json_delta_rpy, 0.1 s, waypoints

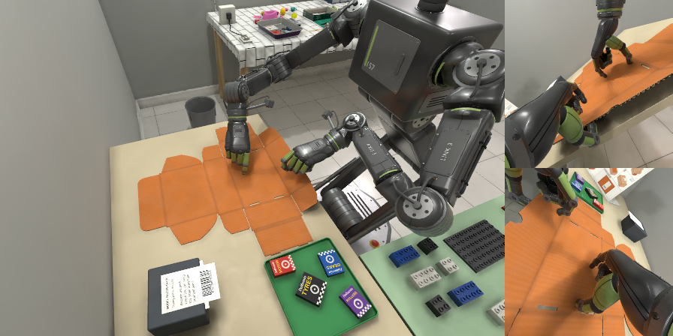R 508 -32 796, 1 0 -100, 26 97 0, 48, tips 15 4 123, 14 90 124, 6 44 74, -10 40 66, -21 39 59. L 378 76 814, 36 1 -93, -93 0 -36, 27, tips 16 -18 107, 16 -75 108, 6 -44 74, -10 -40 66, -22 -39 60. Base. Camera 683 554 1415, -23 -65 -73, -94 33 1

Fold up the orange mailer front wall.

{"right": {"position": {"x": -2.4, "y": -0.2, "z": -17.1}, "rotation": {"roll": 0.1, "pitch": 0.6, "yaw": 0.1}, "grip": 0.47, "thumb": {"thumb_x": -2.4, "thumb_y": 4.1, "thumb_z": -1.1}, "index": {"index_x": 1.0, "index_y": 2.0, "index_z": 1.0}, "middle": {"middle_x": 0.0, "middle_y": 0.0, "middle_z": -0.1}, "ring": {"ring_x": -0.1, "ring_y": 0.2, "ring_z": 0.5}, "little": {"little_x": 0.2, "little_y": 0.0, "little_z": 0.0}}, "left": {"position": {"x": 20.4, "y": -0.6, "z": 16.6}, "rotation": {"roll": -0.2, "pitch": -1.5, "yaw": 0.1}, "grip": 0.25, "thumb": {"thumb_x": 0.9, "thumb_y": -2.9, "thumb_z": -0.9}, "index": {"index_x": -0.1, "index_y": -0.1, "index_z": 0.0}, "middle": {"middle_x": 0.0, "middle_y": 0.0, "middle_z": -0.1}, "ring": {"ring_x": -0.1, "ring_y": -0.3, "ring_z": 0.2}, "little": {"little_x": 0.4, "little_y": -0.5, "little_z": -0.9}}, "base": {"forward": 0.4, "left": 0.5, "turn_left": 0.0}}
